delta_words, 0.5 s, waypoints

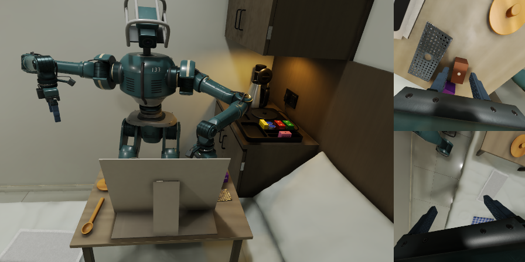R -572 437 946, 0 100 0, 60 0 -80, 110. L 68 613 821, 1 100 2, -52 -1 85, 49. Base. Camera 1494, 3 45 89, 100 -7 0

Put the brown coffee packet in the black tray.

R right 0 tipaway 0 L right 1 down 13 tipaway 0
